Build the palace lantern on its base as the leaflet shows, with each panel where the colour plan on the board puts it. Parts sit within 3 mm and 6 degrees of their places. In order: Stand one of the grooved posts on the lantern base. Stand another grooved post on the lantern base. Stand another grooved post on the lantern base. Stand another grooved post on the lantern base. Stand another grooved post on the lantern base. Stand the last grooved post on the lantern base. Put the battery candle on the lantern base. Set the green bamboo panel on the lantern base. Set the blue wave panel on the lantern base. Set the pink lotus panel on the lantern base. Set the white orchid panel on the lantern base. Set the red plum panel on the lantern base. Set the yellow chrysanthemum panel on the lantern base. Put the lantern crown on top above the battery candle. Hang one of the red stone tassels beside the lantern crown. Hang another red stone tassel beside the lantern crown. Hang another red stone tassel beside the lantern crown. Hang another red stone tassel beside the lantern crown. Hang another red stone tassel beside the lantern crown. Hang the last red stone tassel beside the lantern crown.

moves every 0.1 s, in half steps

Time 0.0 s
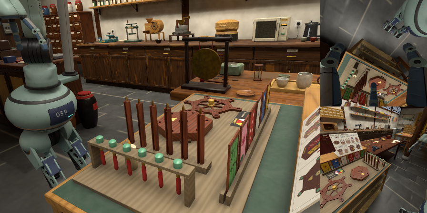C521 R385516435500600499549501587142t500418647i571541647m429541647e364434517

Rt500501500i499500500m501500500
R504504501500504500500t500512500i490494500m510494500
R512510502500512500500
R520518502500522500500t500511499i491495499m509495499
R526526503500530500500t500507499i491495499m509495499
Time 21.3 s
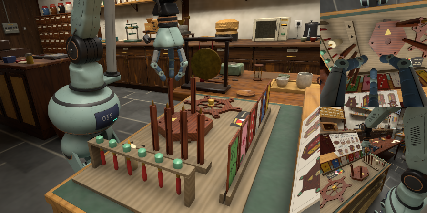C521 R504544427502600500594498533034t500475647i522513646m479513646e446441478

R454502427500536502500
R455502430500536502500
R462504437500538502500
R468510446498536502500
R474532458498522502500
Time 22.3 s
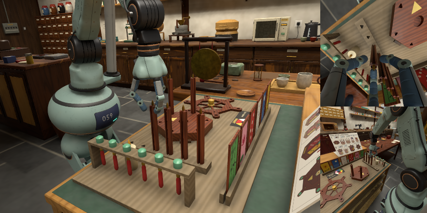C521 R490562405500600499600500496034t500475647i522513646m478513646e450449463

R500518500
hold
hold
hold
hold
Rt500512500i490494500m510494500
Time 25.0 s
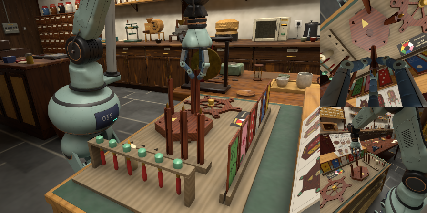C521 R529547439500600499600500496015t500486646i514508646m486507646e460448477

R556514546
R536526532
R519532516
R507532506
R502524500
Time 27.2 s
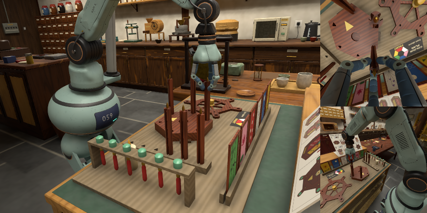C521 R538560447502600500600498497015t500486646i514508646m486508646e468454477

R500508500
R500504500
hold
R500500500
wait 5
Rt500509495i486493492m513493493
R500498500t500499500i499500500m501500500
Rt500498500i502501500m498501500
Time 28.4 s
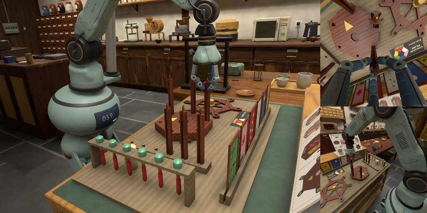C521 R538561447502600500600498497016t500485646i515508646m486508646e469454477

R500496500t500496500i503502500m497502500
R500484500t500492500i506504500m494504500
R500470500t500492500i507504500m493504500
R500448500i504503500m495503500
R496432497m498501500
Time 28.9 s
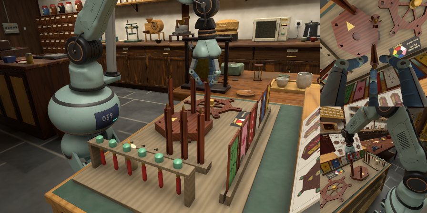C521 R538554447502600500600498497033t500476646i522512646m479512646e466452478

R479438473
R456460444
R442482425
R436494415
R432500413500502502500
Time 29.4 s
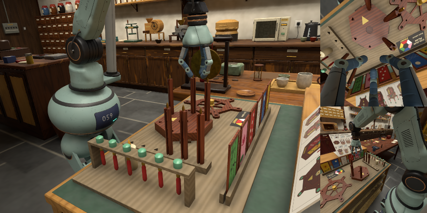C521 R526544431503600500600497497034t500475646i522513646m478512646e458448475

R434500415
R432500413
R434500413
R434504413497500504500
R435512417
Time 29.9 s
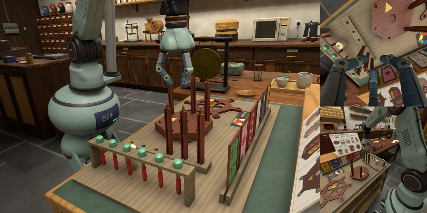C521 R508545408501600500600499496034t500475646i522513646m478512646e453449467

R451534439
R467556461
R486570481
R497572495
R502556502
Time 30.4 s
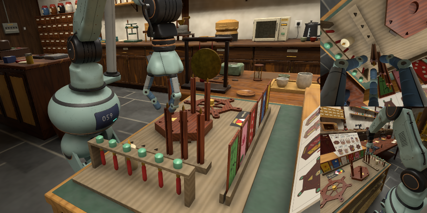C521 R500559398500600499600500496034t500475646i522513646m478512646e455454458

R500534502
R500518500
R500506500
hold
hold
hold
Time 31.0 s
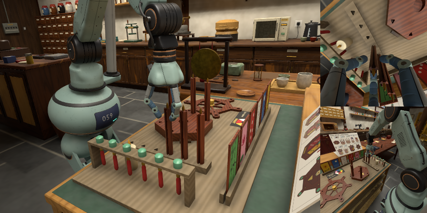C521 R500564398500600499600500496034t500475646i522513646m478512646e456455457

Rt500511500i490494500m510495500
hold
Rt500510500i491494500m510495500
Rt500504498i493496496m507496496
Rt500511494i484491490m516490490
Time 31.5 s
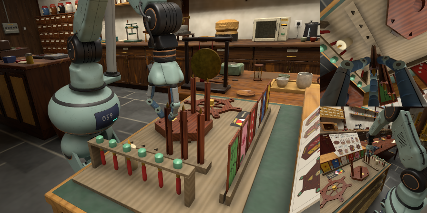C521 R501564398500600499600500496017t500484646i514508647m486508647e456455457

Rt500518489i475486482m524486482
R500492500t500519489m525486483
R500480500
R500464500
R500448500
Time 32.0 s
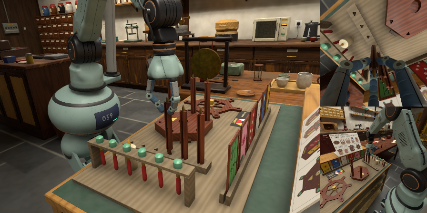C521 R501558398500600499600500496015t500485645i514508646m486508646e455454458

R498440508502498500500
R498442522502496500500
R497456536500486500500
R495476542500474500500
R492490547500466500500
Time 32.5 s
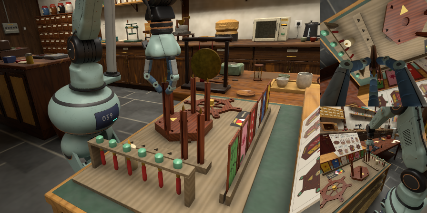C521 R500547406501600499600499510015t500485645i514508646m486508646e450447466

R493496554502462500500
R492496560502462500500
R491498562500462500500
R491500563500462500500
R491500562500462500500
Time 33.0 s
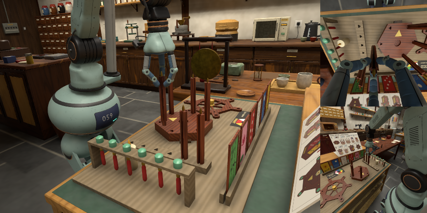C521 R497547422501600499590500544015t500485645i514508646m486508646e445442476

R491500563502462500500
R491500563502464500500
R493500562500464500500
R493498562500462500500
R492500560502462500500
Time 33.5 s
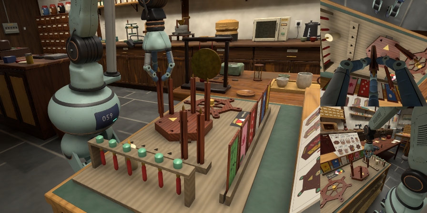C521 R495547439501600499569500573015t500485645i514508646m486508646e439437485

R491504551502462502500
R493512542500470500500
R497524534500482500500
R497532524
R500532510
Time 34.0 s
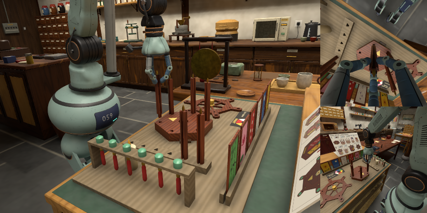C521 R494553449500600499554501584015t500485645i514508646m486508646e437436488

R500524502
hold
hold
hold
R500500498
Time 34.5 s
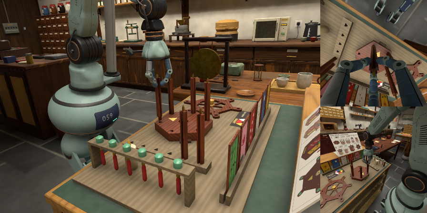C521 R494555449500600499554501584015t500485645i514508646m486508646e438437487

hold
hold
hold
R500502500500498500500
R502506500
R502510500500498500500
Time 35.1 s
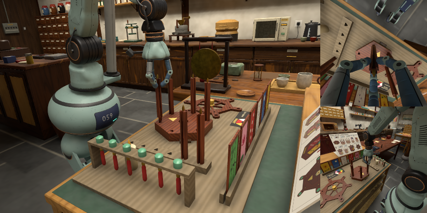C521 R494556449500600499553500585015t500485645i514508646m486508646e439437487

R502510500
R500510500
R500510500
R498510500
R498510500
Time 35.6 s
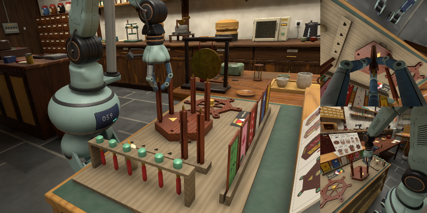C521 R494559449500600499553500585015t500485645i514508646m486508646e440438486

R498510500500500498500
R498510498
R498510498
R498510500
R500508500
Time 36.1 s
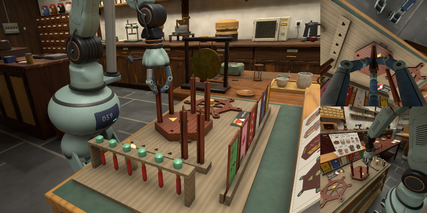C521 R493561448501600499553500585015t500485645i513508646m486508646e442438485

R500504500
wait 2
Rt500509496i487493493m513493493
R500502500t500499500i499500500m501500500
R500500500t500498500i502501500m498501500
R500498500t500496500i503502500m497502500
R500488500t500493500i506504500m494504500
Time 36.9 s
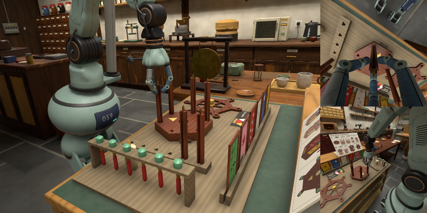C521 R494561448501600499553500585021t500482646i516509646m484509646e442438485

R500474500t500492500i507504500m494504500
R500450500t500495501i505503501
R500434498m498501500
R505438485502502500500
R510454469502508500500
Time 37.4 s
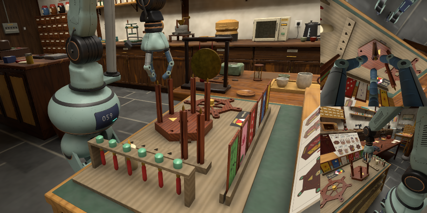C521 R494547446501600500554499584034t500475646i522513647m478513646e435436489

R513474458500518500500
R514490454500528500500
R517496448500534500500
R518500442500536500500
R519500437500536500500
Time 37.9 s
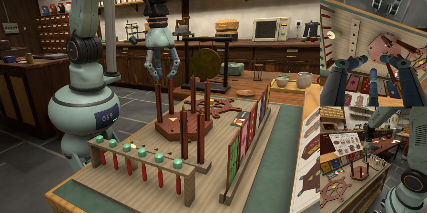C521 R498544432501600500575499566034t500475646i522513647m478512646e440438483

R520500435500536502500
R520502435500534502500
R522502435498534500500
R520500435498536500500
R520500435498536500500
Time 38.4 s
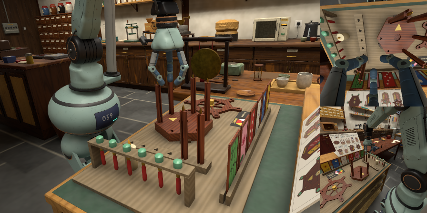C521 R504544414500600500593500537034t500475646i522513647m478512646e449444472

R520500435498534500500
R519502437500534500500
R518502440500534500500
R518504444498534500500
R516508452498532500500
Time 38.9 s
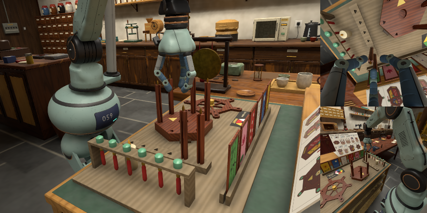C521 R509545398500600500600500506034t500475646i522513647m478512646e455452462

R513514458500528500500
R509536465500516500500
R507558475498506500500
R505568487
R501566496
